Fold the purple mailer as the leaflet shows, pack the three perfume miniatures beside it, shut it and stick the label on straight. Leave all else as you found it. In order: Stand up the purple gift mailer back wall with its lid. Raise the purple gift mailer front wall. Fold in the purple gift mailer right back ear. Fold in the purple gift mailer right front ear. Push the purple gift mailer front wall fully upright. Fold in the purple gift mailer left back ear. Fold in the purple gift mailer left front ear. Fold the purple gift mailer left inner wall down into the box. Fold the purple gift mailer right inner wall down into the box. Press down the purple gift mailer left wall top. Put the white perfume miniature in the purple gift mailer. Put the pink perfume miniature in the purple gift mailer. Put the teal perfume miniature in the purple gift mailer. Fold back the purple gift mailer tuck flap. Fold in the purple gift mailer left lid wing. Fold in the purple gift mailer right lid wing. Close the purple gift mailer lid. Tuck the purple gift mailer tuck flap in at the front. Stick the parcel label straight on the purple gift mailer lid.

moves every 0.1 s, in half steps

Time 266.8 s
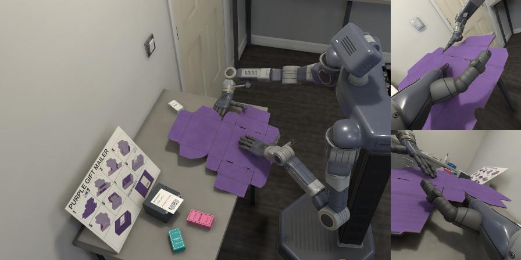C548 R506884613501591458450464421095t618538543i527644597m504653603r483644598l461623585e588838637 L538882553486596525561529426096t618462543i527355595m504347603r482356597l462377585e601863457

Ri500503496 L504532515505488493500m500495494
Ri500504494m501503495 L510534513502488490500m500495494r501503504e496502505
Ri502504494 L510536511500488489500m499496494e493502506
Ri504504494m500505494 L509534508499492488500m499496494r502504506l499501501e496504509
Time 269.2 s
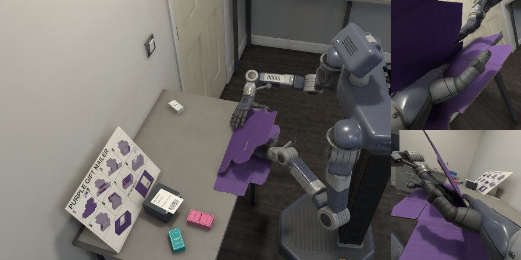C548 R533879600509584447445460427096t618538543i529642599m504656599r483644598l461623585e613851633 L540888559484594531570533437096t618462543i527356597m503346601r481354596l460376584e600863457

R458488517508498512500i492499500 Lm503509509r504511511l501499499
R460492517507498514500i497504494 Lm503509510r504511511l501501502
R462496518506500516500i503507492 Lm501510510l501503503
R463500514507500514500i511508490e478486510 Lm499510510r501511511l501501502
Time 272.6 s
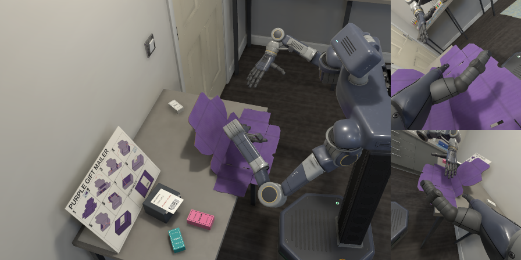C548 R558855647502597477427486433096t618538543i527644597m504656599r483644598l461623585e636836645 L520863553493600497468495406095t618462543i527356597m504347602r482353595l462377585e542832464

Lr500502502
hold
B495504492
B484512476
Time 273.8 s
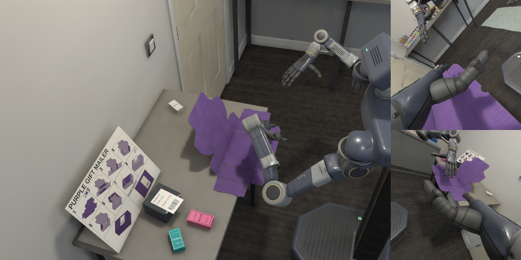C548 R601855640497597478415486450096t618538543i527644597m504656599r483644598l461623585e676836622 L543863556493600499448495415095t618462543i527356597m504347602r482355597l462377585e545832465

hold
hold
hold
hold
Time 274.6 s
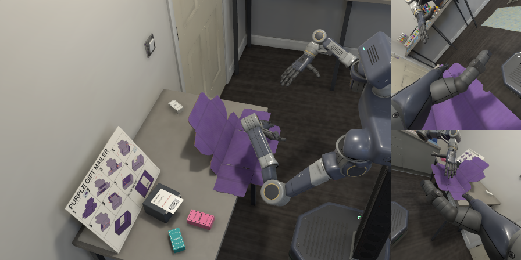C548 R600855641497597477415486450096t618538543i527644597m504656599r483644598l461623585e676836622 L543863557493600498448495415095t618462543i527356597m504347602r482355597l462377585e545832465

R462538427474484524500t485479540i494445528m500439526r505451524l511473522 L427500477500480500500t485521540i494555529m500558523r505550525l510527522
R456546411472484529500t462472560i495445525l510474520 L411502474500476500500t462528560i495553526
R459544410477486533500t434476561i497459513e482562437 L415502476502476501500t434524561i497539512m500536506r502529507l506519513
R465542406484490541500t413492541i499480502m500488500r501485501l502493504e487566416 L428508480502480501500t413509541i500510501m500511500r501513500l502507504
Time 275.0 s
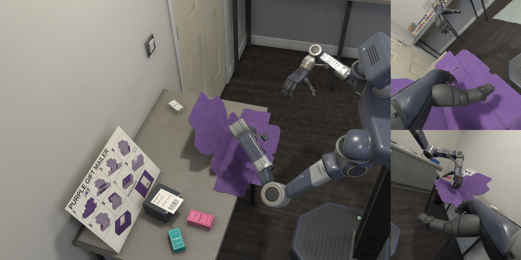C548 R591864623481589459426459446069t581509605i521589625m504597625r487597621l472597606e671849611 L525864552493600497463495407070t581491606i521410625m504403625r487403622l472403606e545831462

R467540405490496548500t434502519i500486501m500488500r500487500l501492503e482572392 L445516485500486500500t434500519i500505500m500512500r500512500l501508503
R470536404489498550500i500488500m500488500r500488500l501493503e470566380 L465526489t465502504i500502500m500501500r500507500
R473536403484494547500t489504500i500488500m500488500r500488500l501494502e449556377 L483528495t490490500i500509500m500502500r500504500l501505502
R476534400478488541500t497505500i500494500m500488500r500488500l501488501e429544384 L495520498t497502499i500502500m500505500r500502500l501501500
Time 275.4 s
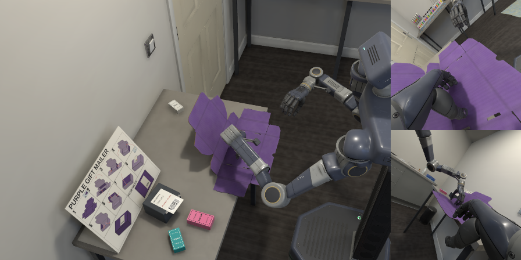C548 R583872602453572449448431450051t516511625i521572625m504583625r488582621l472589609e665864585 L517869550494600497469495405065t516492625i521415625m504409625r488414621l473414610e545831463

R481530404475486533500t499509500i500495500m500488500r500488500l500488500e428530401 Lt499498499m500505500l500499499
R490518439481490518500t500510500i500498500m500488500r500495500l500490499e457512444 Lt499502500i500498500m500505500
R499506478t500510500m500495500r500495500l500491500e487502485
Rt500500499i500499500m500499500l500494500e500500504 Lm500501500
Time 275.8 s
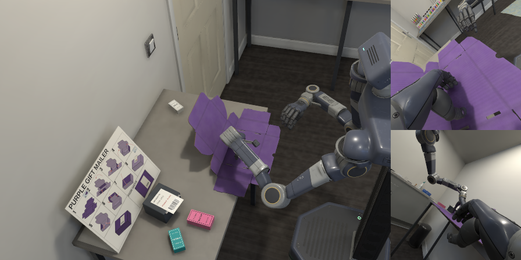C548 R580876588447557437463418457032t515522625i521567625m504569625r488571621l472574609e654867571 L516870550494600497469495405060t515491624i521416625m504416625r488415622l474417611e545831463

Rt501508498i500495499m500497499r500497500l500496500
Rt500503500i500500499m500498500
Rt500508499i500497499m500498499
Rt501517496i500493498m500495499
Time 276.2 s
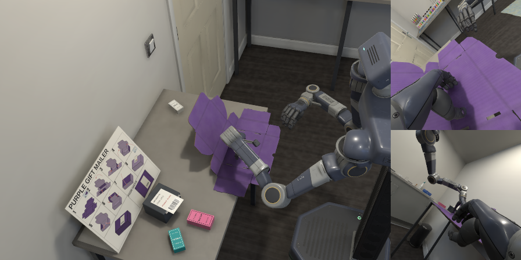C548 R580876589447557437463418456024t515527624i521565624m504568625r488568621l472570609e655867571 L516870550494600497469495405060t515491625i521416625m504416625r488415622l474417611e545831463

Rt500501500i500501501m500499500 L500498500
Rt500494502i500505502m500501501
hold
Ri500502500
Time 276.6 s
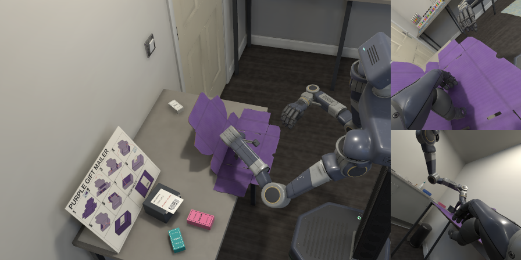C548 R580876589447557437463418456022t515529624i521566626m504567625r488568621l472570609e655867571 L516870550494600497469495405060t515491625i521416625m504416625r488415622l474417611e545831463

hold
R495500476 L503504497502498501500
R480500437498502504500 L505516498
R468498408496502505500e436492391 L505526498499498502500
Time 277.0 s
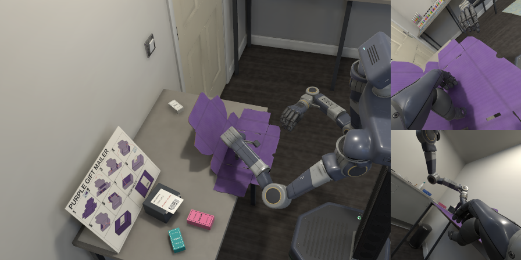C548 R578876583446556437463417457026t515526625i521567625m504567625r488568621l472570609e649868562 L517871550493600497469495405060t515491625i521416625m504416625r488415622l474417611e546833462

R466500398496502505500e463482399 L503530497
R465502410e499486432 L503528497
R451502442497502501500e519496478 Li500499501
R440502467
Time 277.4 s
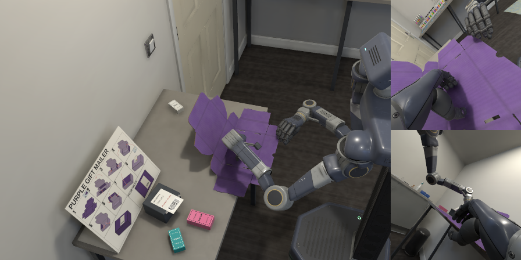C548 R570876564444554437465416460026t515526625i521567625m504567625r488568621l472570609e646865548 L517873550493600500470498405060t515491625i520417624m504416625r488415622l474417611e547834462

R436500483 Li501498501
R449478493503502499500 L500526496493500501500
R470444500507506494500 Li501496501
R476424509511510490500
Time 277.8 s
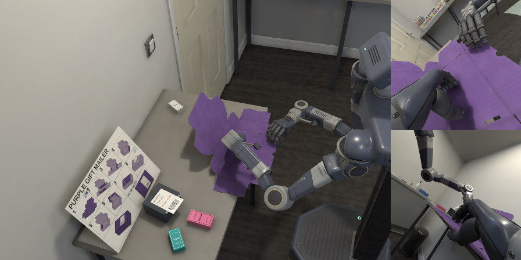C548 R560873561444555438463416459027t516525625i521567625m504567625r488568621l472570609e649866554 L517873551494600501470499405059t515491625i521418625m504416625r488415622l474417611e547834462

R462426518515512485500t498502499 Li501496502
R444440528519512482500t497505499 Li501496502
R433462534520512480500t496505499 Li501496501
R427486538518514479500t495506499 Li501496501
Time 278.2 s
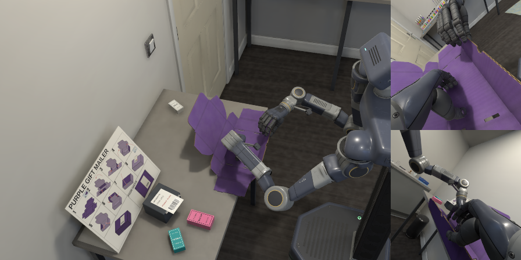C548 R549859566449571452448430452028t519524625i521567625m504567625r488568621l472570609e652867578 L517872550494600501471499404060t515491625i520416626m504416625r488415622l474417611e547834462

R425510537517516481500t493506499e473470628
R448512525511510490500t492504499
R492496508501502503500t491501499 Li502496500
R527488494493496510500t491501499
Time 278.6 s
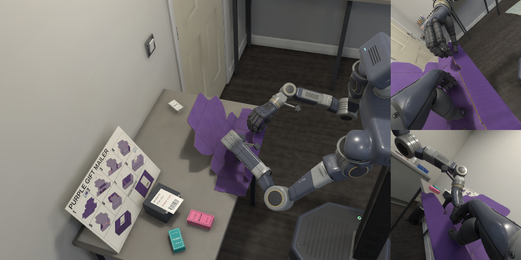C548 R539859570452578460440438450023t516529624i521567625m504567625r488568621l472570609e648863595 L517872551494600501471499404060t515491625i521416626m504416625r488415622l474417611e547834462

R543492486491494511500t493500499
R546500485491494511500t495499500
R544508484490494513500t498498500
R543514482490492513500
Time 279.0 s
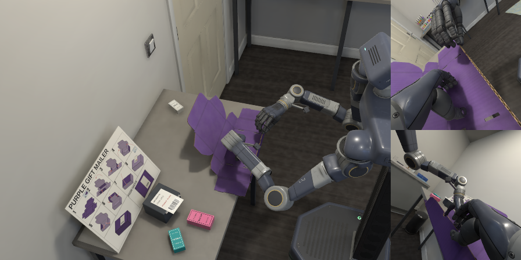C548 R548858567447571453448429453024t510528624i521567625m504567625r488568621l472570609e652867578 L517873551494600501471499404060t515491625i521415625m504416625r488415622l474417611e547834462

R543518482491492511500t501498501
R542510503492494508500t502499501
R544492539t504499501
R546480570495500498500t504500500 L505526498i502498501
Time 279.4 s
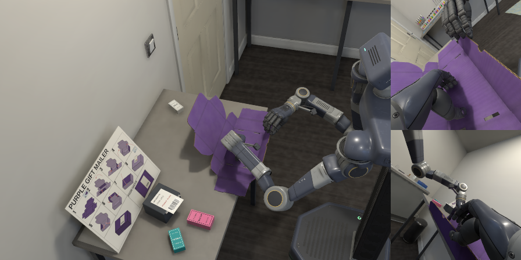C548 R556860566445565447454424455026t512526624i521567625m504567625r488568621l472570609e651868563 L516873550494600501471499404061t515491625i521415625m504416625r488415622l474417611e547834462

R540476583489506491500
R524482580480514480500
R502492566470522469500e517496542
R487500555462528462500
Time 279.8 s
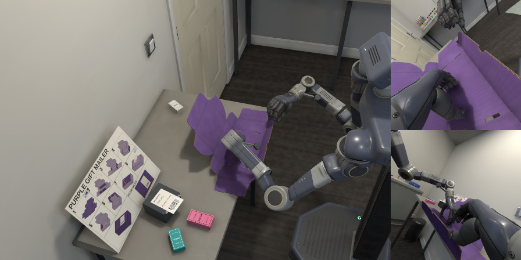C548 R562855583448565444443425467025t515526624i521567625m504567625r488568621l472570609e653867574 L517872551494600501471499404060t515491625i521416626m504416625r488415622l474417611e547834462

R479504548459530458500
R477504542459530458500 Li502497500
R475506542460530461500
R476506544460530461500
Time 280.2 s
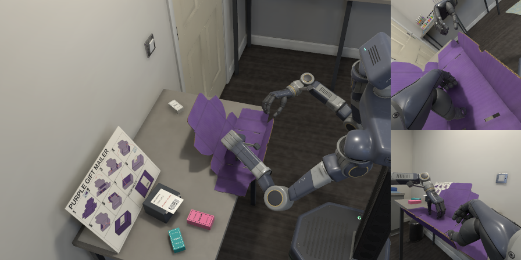C548 R557856594455561435416446507025t515526624i521567625m504567625r488568621l472570609e655866579 L516873551494600501471499404060t515491625i521416625m504416625r488415622l473416611e547834462

R477506542461530459500
R472506544464530458500
R465506546464532458500
R449506547472530459500e492474584
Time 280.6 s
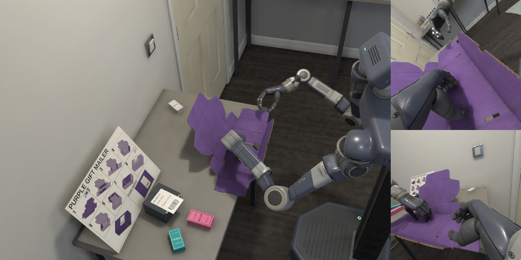C548 R551857604458556428409480538025t515526624i521567625m504567625r488568621l472570609e655864590 L516873551494600501471499404060t515491625i521416625m504416625r488415622l473416611e547834462

R425506546485524465500e475458607
R405504542501516472500
R395502535515508480500 Li503498501
R416498522518504488500
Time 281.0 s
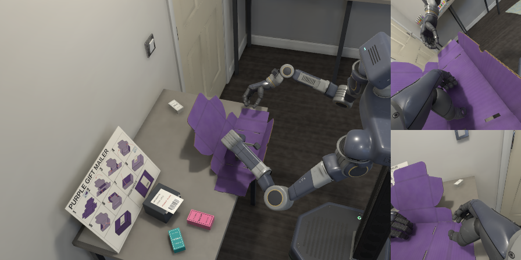C548 R532858613462563433413500549025t515526624i521567625m504567625r488568621l472570609e645853612 L516873551494600501471499404060t515491625i521416625m504416625r488415622l473416611e547834462

R459498508
R493500501
Li501497502
hold
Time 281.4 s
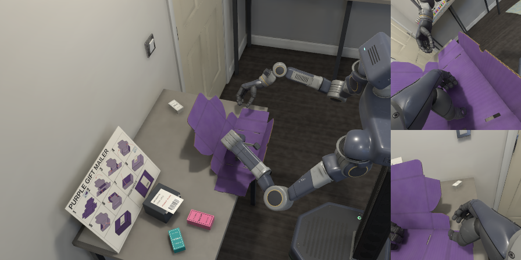C548 R527858614463567436413500550025t515526624i521567625m504567625r488568621l472570609e641851615 L516872551494600501471499404060t515491625i522416625m504416625r488415622l473416611e547834462

hold
hold
R498504499 Li502496500
hold
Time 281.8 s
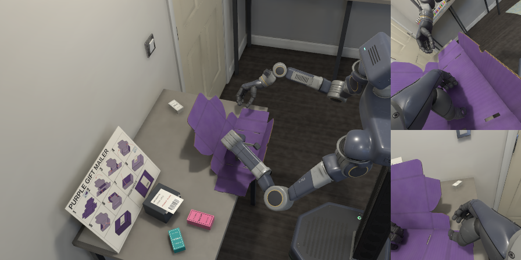C548 R527859614463567436413500550025t515526624i521567625m504567625r488568621l472570609e641851615 L516872551494600501471499404060t515491625i521416626m504416625r488415622l473416611e547834462

hold
hold
R458506510503502497500t500491500i500509500m500508500r500508500l500508500 Li502496500
R418512519507506494500m500509500r500509500e434458532
R402516514508504492500e417450529 Li502497500
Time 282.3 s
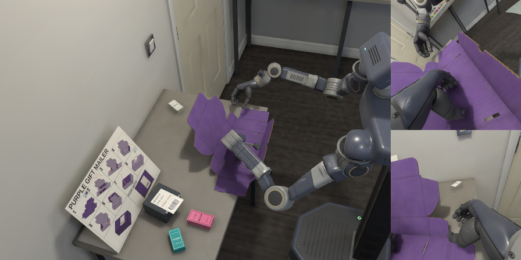C548 R518860616463569438414500551038t515520624i521574625m504574626r488574622l472577609e634846619 L516872551494600501471499404060t515491625i521416625m504416625r488415622l473416611e547834462

R407520503503500493500i500503500e416456513
R433522477495494496500e434474497
R468520458487490499500
R513508455485492504500
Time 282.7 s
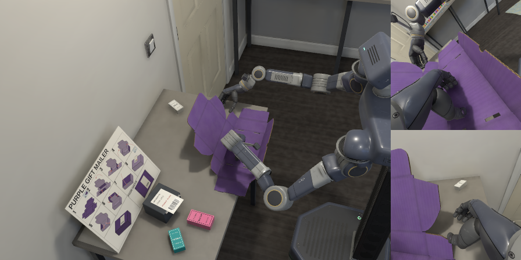C548 R505864614468570436413504549041t515520624i521576625m504576626r488577622l472578609e620840619 L516873551494600501471499404060t515491625i521416625m504416625r488415622l473416611e547834462

R547498457483494510500t500497501
R557498455474490515500
R548506445463484519500t500497500
R528510440458480521500
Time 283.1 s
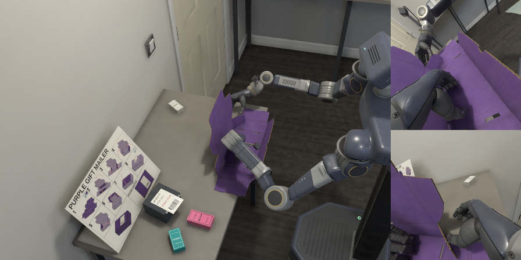C548 R515864602468551420408505539042t515519625i521576625m504576625r488577622l472578609e629850612 L517873551494600501471499404060t515491625i521416625m504416625r488415622l473416611e547834462

R514510443459478519500
R504504465475486513500t500496500
R500500489491496505500
R500500500497500501500
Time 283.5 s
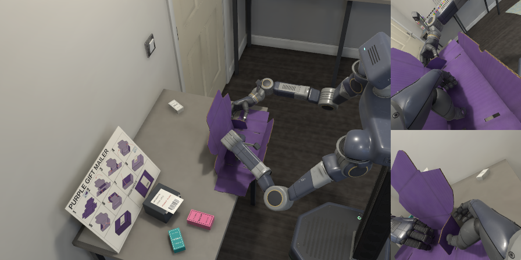C548 R516864593473531409404503529045t515516624i521576625m504576625r488577622l472578609e628854607 L516873551494600501471499404060t515491625i521415625m504416625r488415622l473416611e547834462

hold
Rt501500500
R501500498t500504500i500496500m500495500r500496500l500496500
R500500491500498500500t500505500i500495500r500495500l500495500
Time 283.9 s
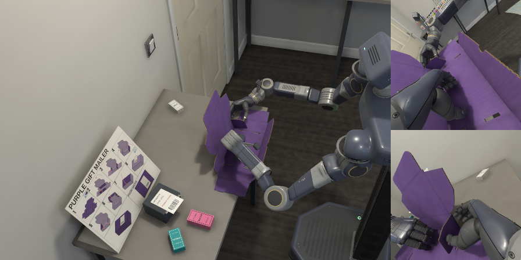C548 R516864594473531409404503529045t515516624i521576625m504575626r488576622l472577609e628854607 L516873551494600501471499404060t515491625i521416625m504416625r488415622l473416611e547834462

R498502484497498501500t500505500i500499500m500495500r500495500l500495500
R498502480497498503500t500505500i500501500m500495500r500495500l500495500
R498502480497498503500m500495500r500495500l500495500e501502498
R498500480497498503500t501504500m500499500r500495500l500495500
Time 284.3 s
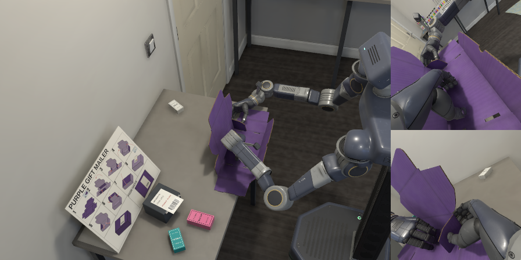C548 R516864590474529408404502528038t514521624i521576626m504571626r488569622l472570609e628855606 L516873551494600501471499404060t515491625i521416625m504416625r488415622l473416611e547834462

R497500481t501505500r500495500l501495500
R496500479497500501500t501505500r500501500l501495500
R494500480497500501500t501505500l500495500
R490498483497502501500i500497500m500497499r500498499l500504500 Li501496501
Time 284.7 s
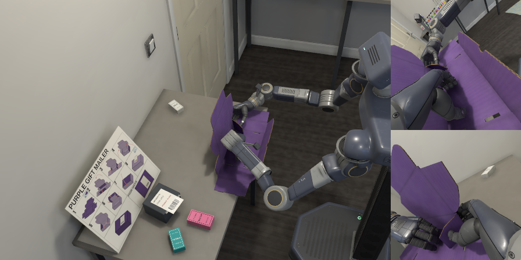C548 R515864587474527407404501527033t515526624i521576626m504572626r487569622l473564609e628855605 L516873551494600501471499404060t515491625i521416625m504416625r488415622l473416611e547834462

R487500485t501512497i500492499m500494498r500497499
R486500487500504500500t501512497i500492499m500494498r500498500l500504500
R487500490t501513496i500491498m500492498r500499500l500499500
R488498488499504502500t501509497i500492498m500493498r500499500l500499500
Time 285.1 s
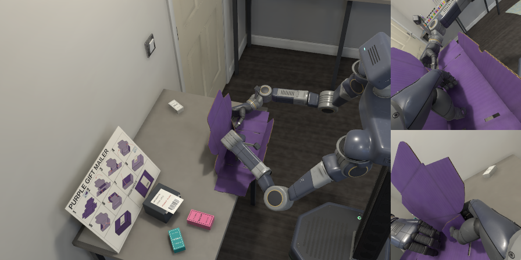C548 R512864584472526408405501530016t515536622i521569625m504566624r487567621l472568609e627856604 L517873551494600501471499404060t515491625i521416625m504416625r488415622l473416611e547834462

R487498490499504502500t501507498i500492499m500493499r500498500l500499500
R492500492t501506499i500494499l500499500 Li502496501
Rt500506499i500494499m500496500r500498500
Rt500507498i500494498m500496499r500498500l500499500
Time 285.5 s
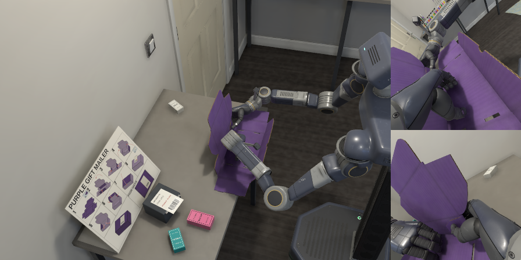C548 R510864583470526408405500531004t516542621i521563624m504560624r487564621l472567609e626856603 L517872551494600501471499404060t515491625i521416626m504416625r488415622l473416611e547834462

Rt500508497i500493498m500495499l500498500
Rt500507498i500494499l500499500
Rt500502500i500498500m500499500
Rt500499500i500501500m500501500r500502500l500502500
Rt500498500i500503500m500503500r500504500l500504500
Rt500496500i500504500m500504500r500505500l500505500
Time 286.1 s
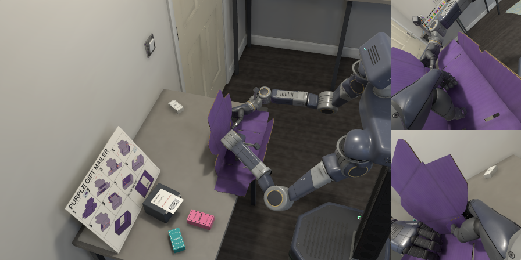C548 R510864583470526408405500531008t516540621i521565624m504562624r487566621l472568609e626856603 L516872551494600501471499404060t515491625i521416626m504416625r488415622l473416611e547834462

R500500500t500495500i500504500m500505500r500505500l500505500
Rt500481502i500513501m500513501r500510500l500510500
Rt499477503i500515501
Rt499476502i500512501
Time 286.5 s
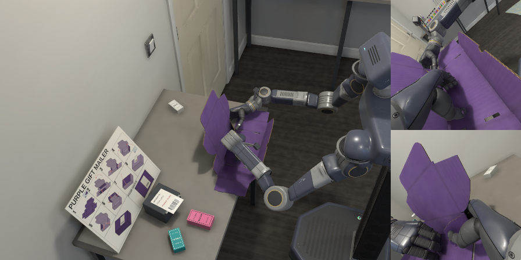C548 R510864583470526408405500531042t515520624i521580625m504575625r487576621l472578609e626856603 L516872551494600501471499404060t515491625i521416626m504416625r488415622l473416611e547834462

Rt500483500i500507500
Rt500498500m500501500 Li502496500
Rt500505500i500499500
R501500503i500495500
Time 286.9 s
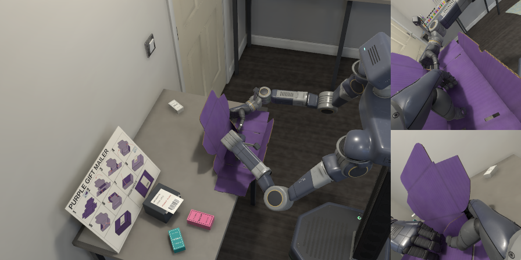C548 R510864583470526408405500531052t515513624i521584625m504576625r487577621l472579609e626856603 L516873551494600501471499404060t515491625i521415625m504416625r488415622l473416611e547834462

R507500510500498500500t500508500i500496500m500498500r500498500l500497500
R514500519501494498500 Li502497500
R518500528501494498500t500507500i500497500r500501500l501500500
R520500535503494497500t500506500i500496500
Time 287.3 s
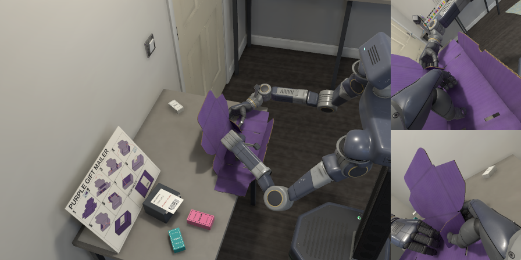C548 R513864587473527407404501528041t515521624i521580625m504574625r487576621l472577609e626855604 L516873551494600501471499404061t515491625i521415625m504416625r488415622l473416611e547834462

R520498548511496496500t500506499i500495500m500495500r500495500l500495500 Li502498501
R525494563516500494500t501507498i500494499m500493499r500492500l500493500e512482533
R537490575525504493500t500493500i500498500m500503500r500501500l500502500e528484536
R553486578533508495500e544490530
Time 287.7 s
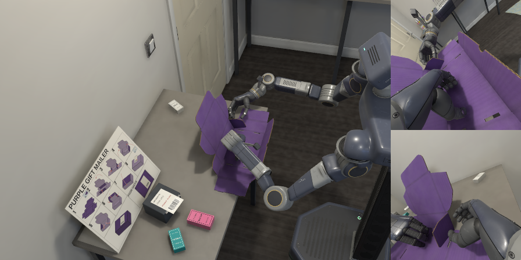C548 R520863602474541413404501529036t515523623i521575625m504572625r487573621l472575610e630852611 L516873551494600501471499404060t515491625i521416625m504416625r488415622l473416611e547834462

R577486553531510494500 Li502498502
R596490520526510496500
R605494494520510500500
R607498479513508501500 Li502496501
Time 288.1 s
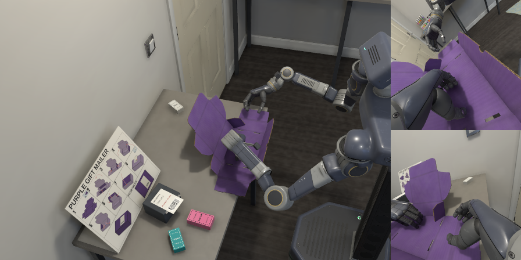C548 R541862606467557424407496537044t515517624i521576625m504576625r487577621l473579609e646858606 L516872551494600501471499404060t515491625i521416626m504416625r488415622l473416611e547834462

R606502468505504502500
R604502462503504503500
R603502460501504503500
R597504457500502504500 Li502496500
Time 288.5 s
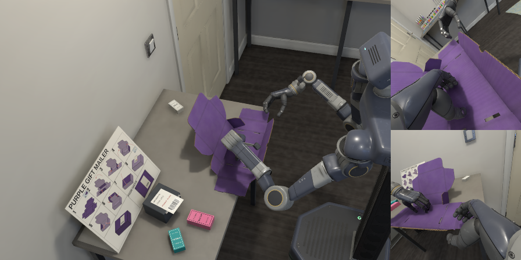C548 R561862600463558427409493541044t515517624i521576625m504576625r487577621l473579609e654867578 L516872551494600501471499404060t515491625i521416626m504416625r488415622l473416611e547834462

R578514447498500504500
R551524439e450490374
R498518455493496501500 Li502497500
R448504475487494501500
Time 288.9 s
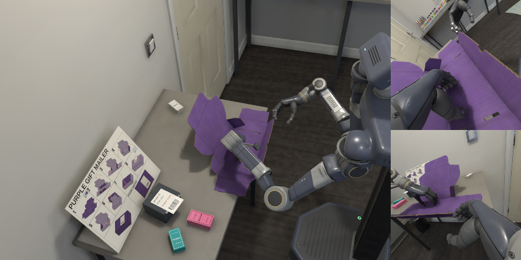C548 R570865590461555427410492542044t515517624i521576625m504576625r487577621l473579609e646866553 L516873550494600501471499404061t515491625i521414625m504416625r488415622l473416611e547834462

R424498489487494501500 Ll499498499
R422498490491496500500 Ll499497499
R426498474496498500500i500502500
R436498461
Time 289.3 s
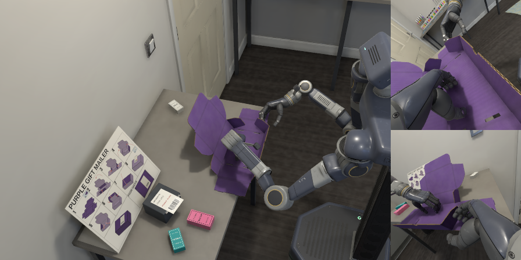C548 R553864585464550422408495539043t515517624i521575625m504576625r487577621l473579609e651868568 L516873551494600501471499404060t515491625i521416625m504416625r488415622l473417611e547834462

R461500470
Ri500503500
hold
hold
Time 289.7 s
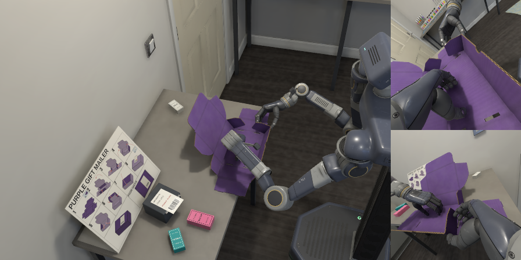C548 R550864582463550422408495540045t515517624i521577625m504576625r487577621l473579609e652868570 L516873551494600501471499404060t515491625i521415625m504416625r488415622l473417611e547834462

Li502498501
hold
hold
R501500503i500499500
Ri500499501
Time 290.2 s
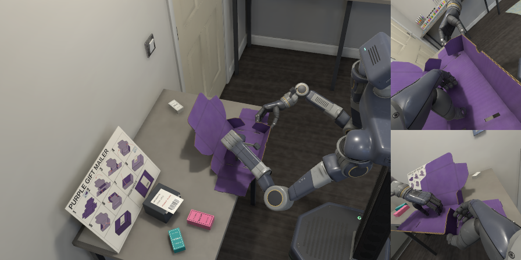C548 R550864583463550422408495540045t515517624i521577625m504576625r487577621l473579609e652868570 L516873551494600501471499404060t515491625i521416625m504416625r488415622l473417611e547834462

hold
R500500500 Li501498501
hold
R497500497497498501500t500505500i500492499m500495500r500495500l500496500
R492502492490498502500
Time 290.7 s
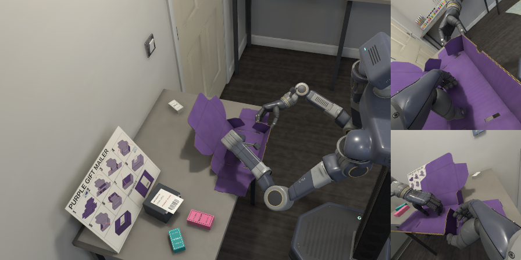C548 R549864583463549421408495540042t515518624i521575626m504575625r487576621l473578609e652868571 L517873551494600501471499404060t515491625i521416625m504416625r488415622l473417611e547834462

R490504487486498503500i500493499m500495500r500495500l500496500
R489506484486496503500t501504500i500495500m500495500r500495500l500496500 Li502497501
R486504481488496503500t502499500i500496500m500495500l500496500
R486504481488496503500i500495500m500495500r500495500l500495500
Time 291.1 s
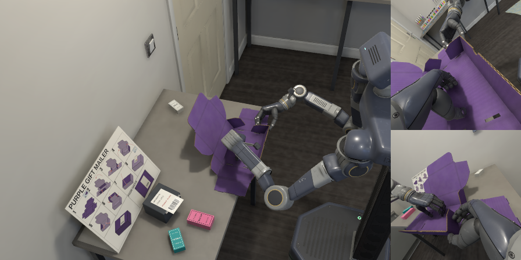C548 R548865581464542416408497538034t513519624i521568625m504569625r487569621l472573609e652867572 L517872551494600501471499404060t515491625i521417625m504416625r488415622l473417611e547834462

R490502483486496503500i500495500m500495500r500495500l500495500
R495502482488496501500t501501500i500495500m500495500l500495500
R499500482491496500500i500501500m500495500r500495500l500495500
R502498481493496501500m500495500r500496500l500494500
